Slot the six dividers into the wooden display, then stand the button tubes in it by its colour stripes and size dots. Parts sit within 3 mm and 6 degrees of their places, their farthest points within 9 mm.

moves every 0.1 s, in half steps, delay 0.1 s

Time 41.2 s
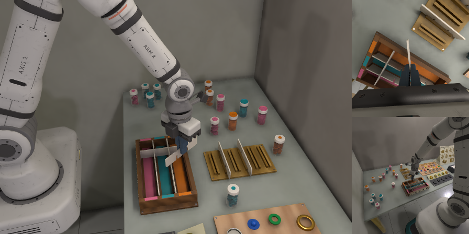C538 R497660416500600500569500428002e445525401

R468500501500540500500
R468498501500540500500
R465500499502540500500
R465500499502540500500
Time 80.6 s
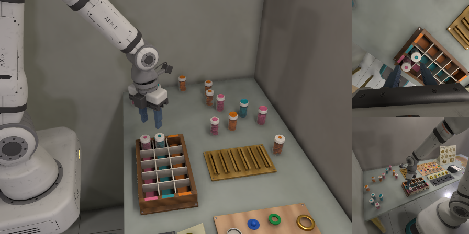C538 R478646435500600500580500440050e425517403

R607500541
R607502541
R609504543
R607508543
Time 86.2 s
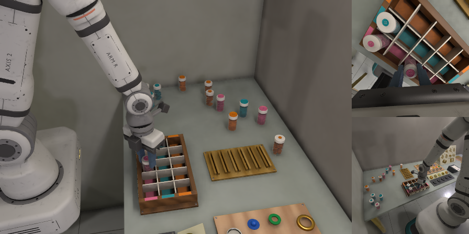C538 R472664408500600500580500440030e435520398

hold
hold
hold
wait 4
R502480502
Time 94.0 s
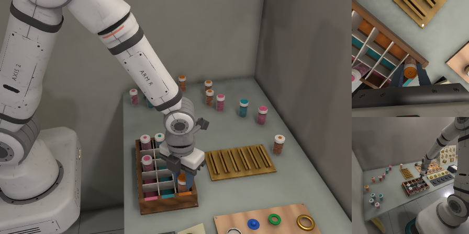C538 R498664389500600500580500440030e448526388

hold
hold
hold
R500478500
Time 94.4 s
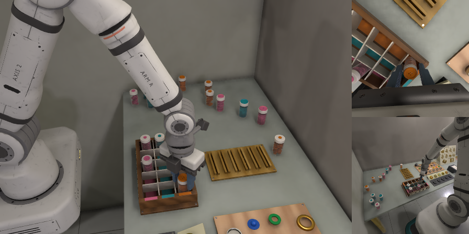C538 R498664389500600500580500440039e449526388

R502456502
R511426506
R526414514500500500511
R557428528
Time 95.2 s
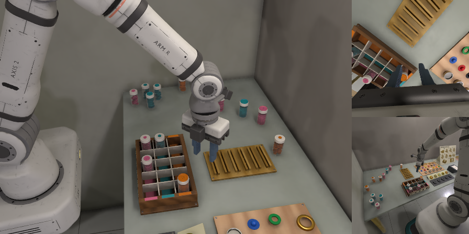C538 R516646398500600500580500440039e444524391

R601500552
R601500552
R601500552
R603500552
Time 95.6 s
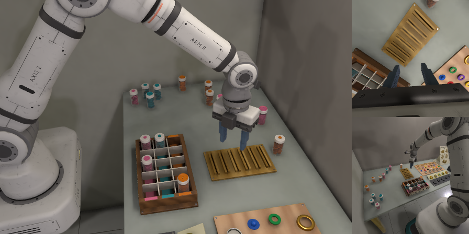C538 R536646409500600500580500440050e458533396

R603500552
R601504552
R600508550
R600516550
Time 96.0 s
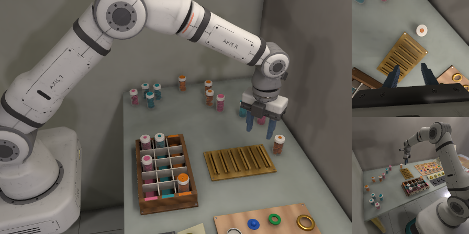C538 R556647419500600500580500440050e471547401

R594524547
R570532536
R542534522
R517522508
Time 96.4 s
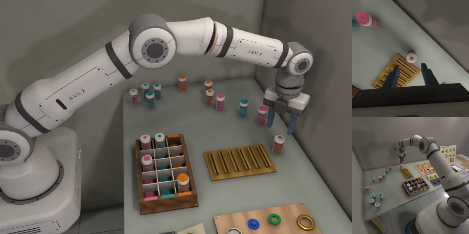C538 R572652428499600500580501440050e484567407

hold
hold
hold
R500500500
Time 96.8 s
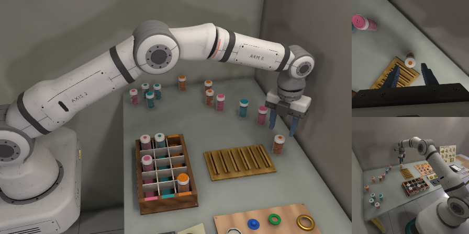C538 R574654428500600500580500440050e486571407

R500510500
R500530500
R500550500
R500556500
R500544500500500500476
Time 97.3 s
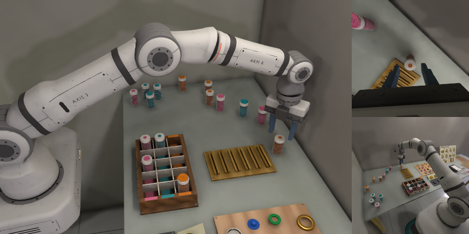C538 R574661428500600500580500440050e487574408

R498528500
hold
R500502500
hold
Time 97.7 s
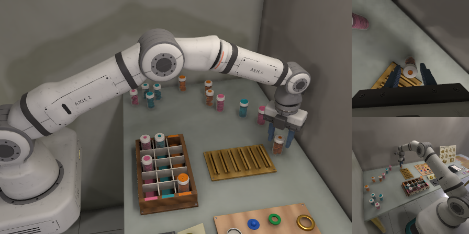C538 R574666428500600500580500440036e488576408

R500500500
hold
hold
R500500500500500500495
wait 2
R496478501
R490456501
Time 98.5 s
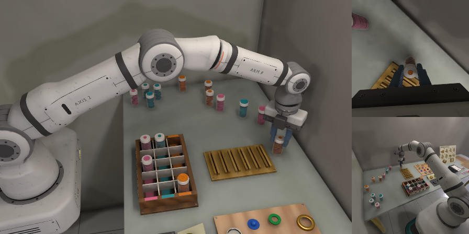C538 R573665428500600500580500440030e488575408

R470428502
R442420504
R414432507
R394458507
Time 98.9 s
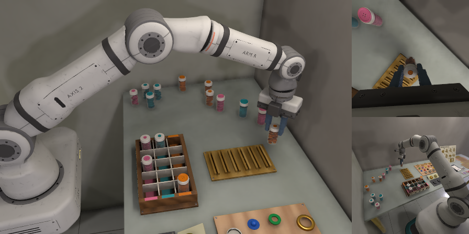C538 R566652429500600500580500440030e482564408

R386484509
R382494511
R382498509
R382500509
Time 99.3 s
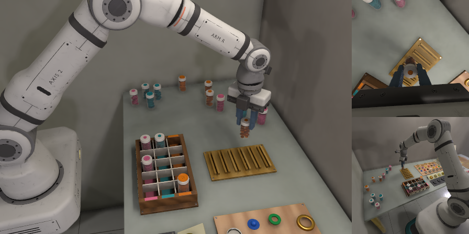C538 R543649431501600500580500440030e468544407

R382500509
R380500511
R382500511
R382502509
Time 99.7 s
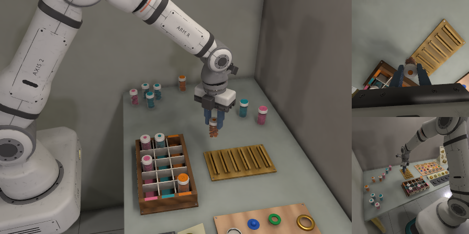C538 R517649433501600500580500440030e450530407

R384506509
R388510508
R412516507
R440520505
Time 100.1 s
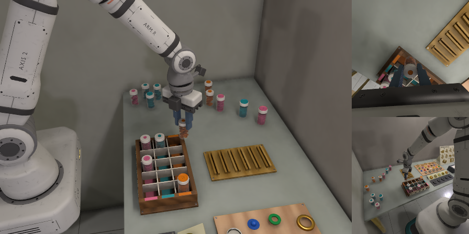C538 R497650434501600500580499440030e440524407

R470516504
hold
hold
hold
R500520498
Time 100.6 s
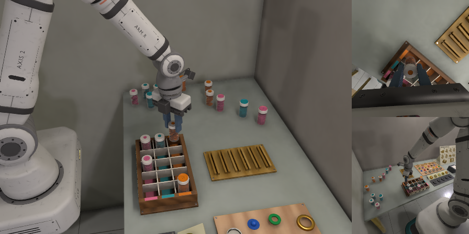C538 R491653435500600500580500440030e438523407

R500542498
R500552498
R500542500
R500528500
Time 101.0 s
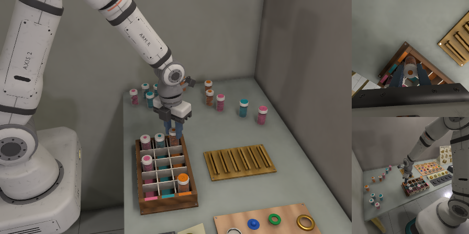C538 R491661434500600500580500440030e442526409

R500516500
R500508500
R500504500500500500510
R500502500500500500509
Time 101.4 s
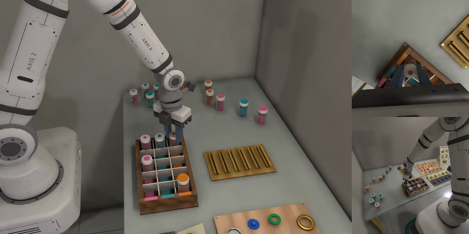C538 R491664434500600500580500440030e445527411

hold
hold
hold
hold
R500480500
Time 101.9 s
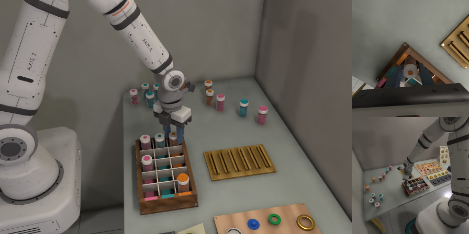C538 R491664434500600500580500440039e445528411

R500456500
R497424507
R492406517500500500511
R484408541
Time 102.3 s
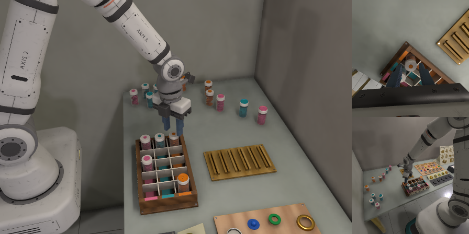C538 R491651436500600500580500440039e436522407

R475426564
R466458588
R462484601
R459500607
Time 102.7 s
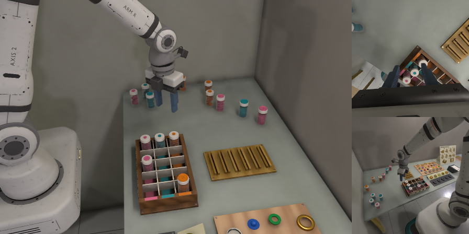C538 R485641451500600500580499440050e428520410

R461502609
R461502607
R461504607
R461510607
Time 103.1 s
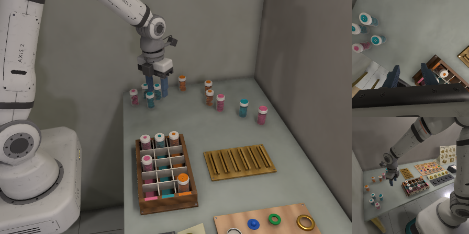C538 R477641473500600499580499440050e428523420

R461518605
R462534599
R466548588
R478554560
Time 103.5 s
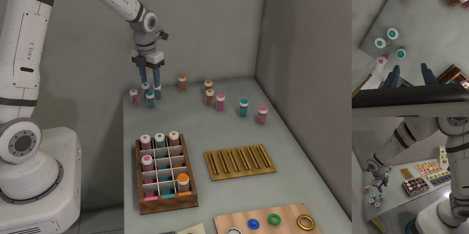C538 R470646490500600499580499440050e428527430

R488548530
R497528508
R498510502502500500500
R500500500
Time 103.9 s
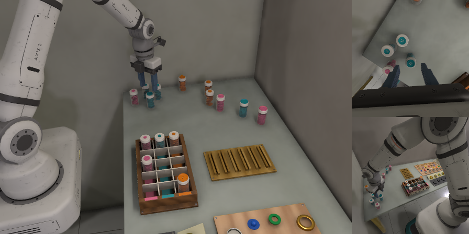C538 R467654497500600500580500440050e430533438

hold
hold
R502522500
R502542498
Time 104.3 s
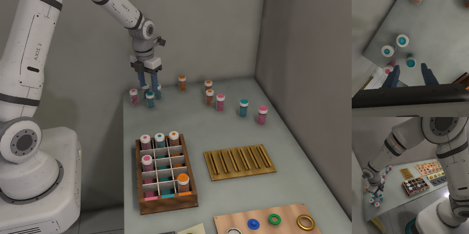C538 R467654497500600500580500440050e430533438

R500556498
R500552498500500500476
R500536498
R500520500
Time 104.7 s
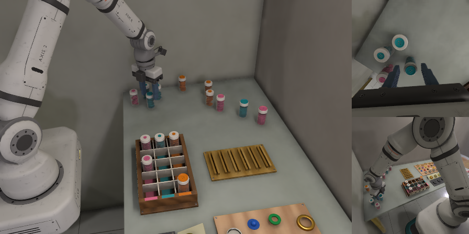C538 R468665496500600500580500440049e433537442

R500506500
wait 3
R500500500500500500495
hold
hold
R500480498
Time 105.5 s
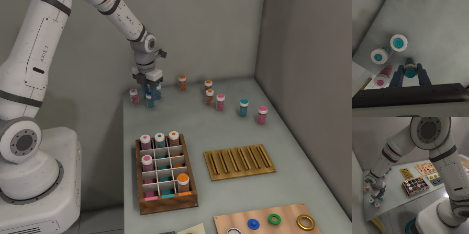C538 R468666496500600500580500440030e434538443

R501456494
R505424477
R508410456
R512414430
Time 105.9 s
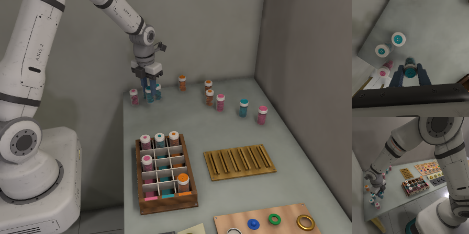C538 R468656493500600500580500440030e431534439

R513432409
R517456396
R518472390
R520486386
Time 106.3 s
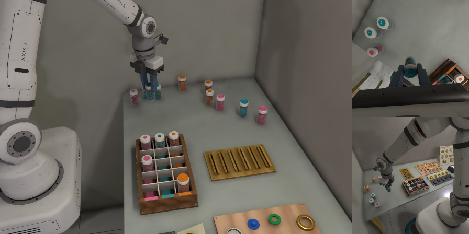C538 R472643472500600501580500440030e426522420

R519494384
R519500384
R519500384
R521500384
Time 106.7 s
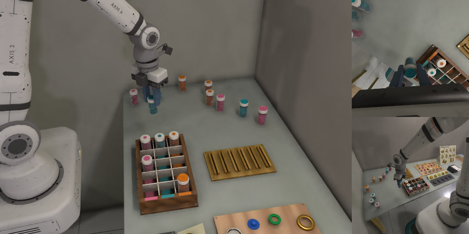C538 R476642450500600501580501440030e424518408

R521500382
R521502384
R521502384
R519506384
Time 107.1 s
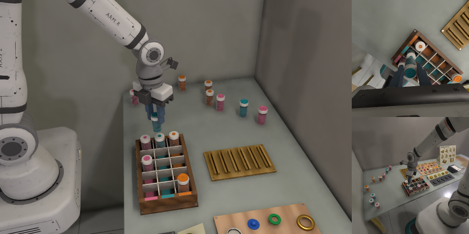C538 R479642429500600501580501440030e422516401

R519512384
R520524388
R519536396
R515546425
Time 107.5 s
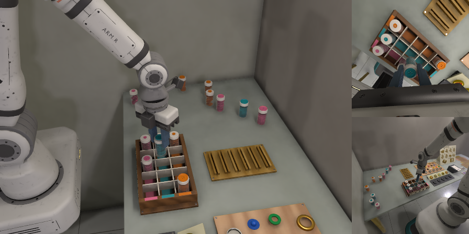C538 R483646407500600501580501440030e423516394

R510546456
R504530483
hold
R500500500
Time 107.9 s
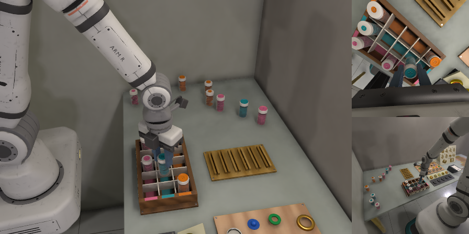C538 R485653399500600500580500440030e431518391

hold
hold
hold
R500522500
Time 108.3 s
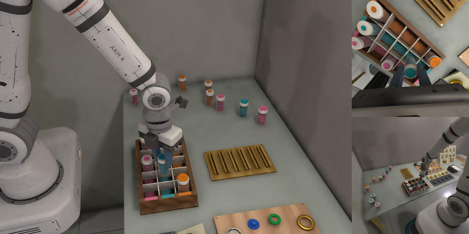C538 R485653399500600500580500440030e431518391

R502542500
R502552500
R500542500
R498528500
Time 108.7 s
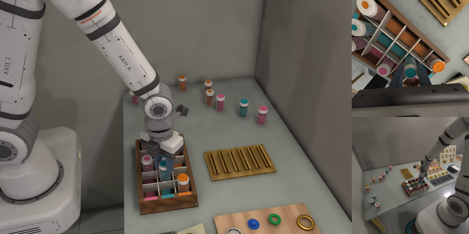C538 R485662399500600500580500440030e439522392

R500516500
R500508500
R500504500500500500510
R500502500500500500509
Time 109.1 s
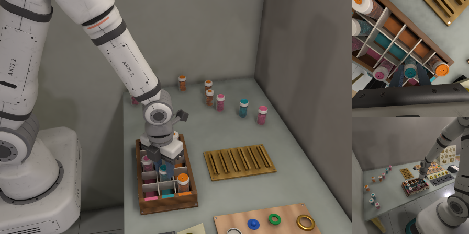C538 R485664399500600500580500440030e441523393

hold
hold
hold
hold
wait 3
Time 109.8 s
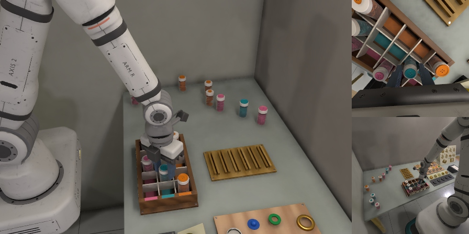C538 R485664399500600500580500440039e442523393

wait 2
R503480508
R509460519500498500511
R527450547500494500500
R543456575500490500500
R554472595500484500500
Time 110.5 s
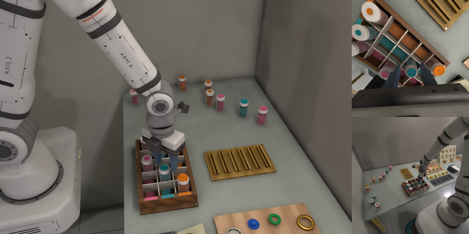C538 R488657405500600500582500442050e437521396

R558486603500480500500
R558496605500478500500
R560500604500478500500
R558500603500478500500
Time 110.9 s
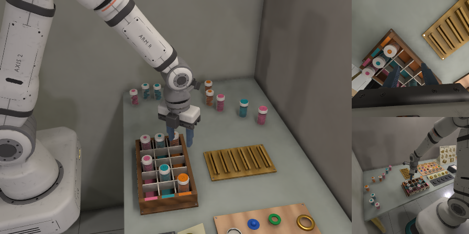C538 R498654423500600500588500452050e442524403

R558500603502480500500
R560500604502480500500
R560500604502478500500
R559498602500478500500
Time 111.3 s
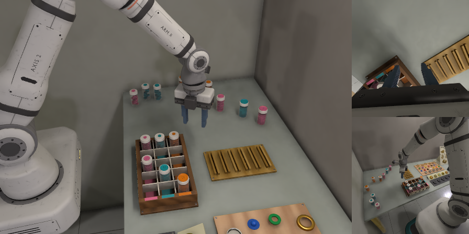C538 R510654443500600500594500465050e450531413

R558498603500478498500
R558500605502478498500
R558500605502478500500
R559500602502480500500
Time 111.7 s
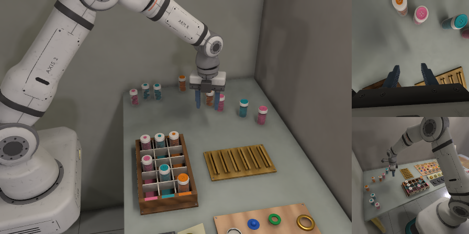C538 R521654464500600499598500481050e457541424

R557500599500480500500
R546500582500484500500
R533498560502488498500
R518498530502494498500
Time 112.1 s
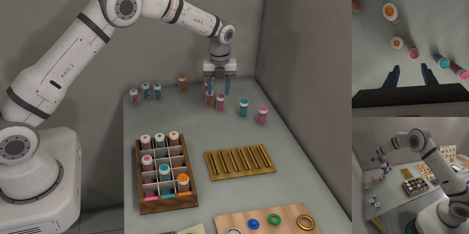C538 R533654485499600499600501495050e465557436

hold
hold
hold
hold
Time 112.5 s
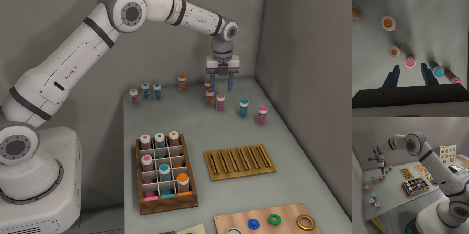C538 R535654488500600500600500497050e465559437

hold
R500520500
R500542502
R500556502
R500552502500500500476
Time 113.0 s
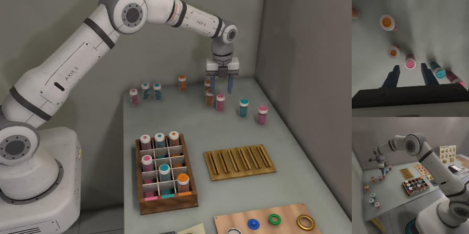C538 R535658488500600500600500497050e466560437

R498536500
R500520500
R500506500
hold
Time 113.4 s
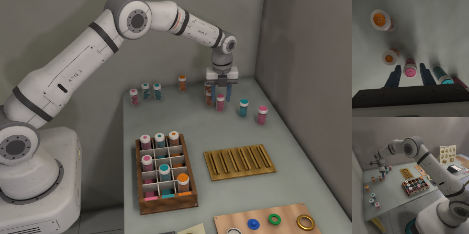C538 R535666488500600500600500497039e468564439

hold
R500500500
R500500500500500500495
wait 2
R500476498
R497450496
R492414487
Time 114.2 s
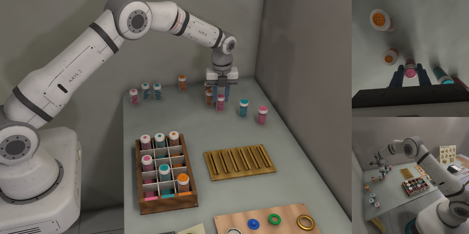C538 R535665488500600500600500497030e468563439

R482398476
R472390460500502500500
R462402445500506500500
R449422427500512502500
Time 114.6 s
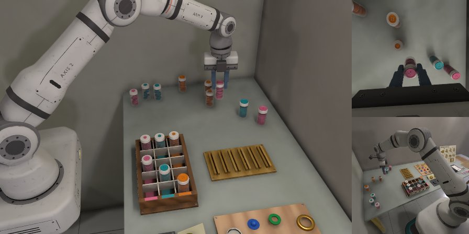C538 R532646484501600500600499496030e462551433

R441442414500516502500
R435464404498520502500
R433482401498520500500
R431494399498520500500
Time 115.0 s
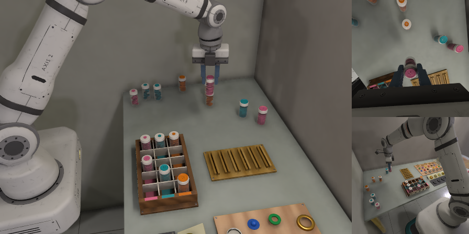C538 R521634467500600501599500486030e450534421

R431498399500520500500
R431498399500522500500
R431500399500522502500
R431500399498520502500
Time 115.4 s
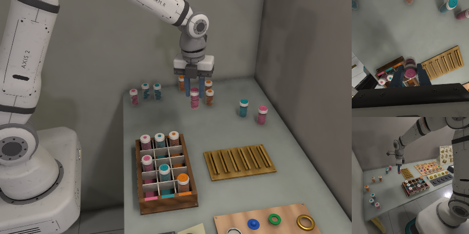C538 R507633447501600501596499472030e438524409

R431500399498520500500
R431500399498520500500
R430500397500520500500
R432500397500520500500
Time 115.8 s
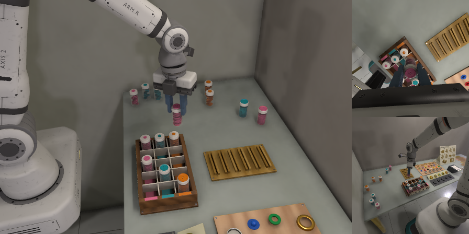C538 R493633427501600500591500459030e425517398

R433500399498520500500
R433508403498520502500
R438522410498520502500
R458558435500514500500
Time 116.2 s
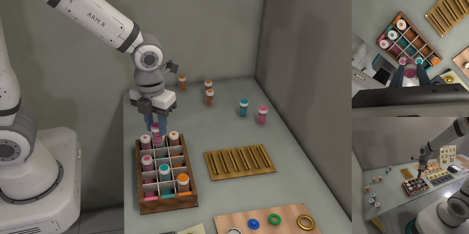C538 R478634404500600501583500445030e409513389

R479590465498508500500
R492594487
R499572496
R498536498
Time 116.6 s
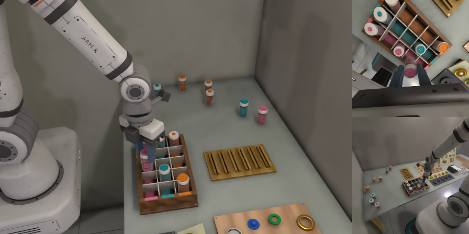C538 R474648397500600500580500440030e419515390

hold
R500500500
hold
hold
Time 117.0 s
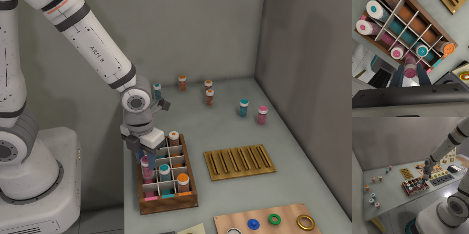C538 R474653397500600500580500440030e424516390

R500520502
R500540500
R502548500
R502540500
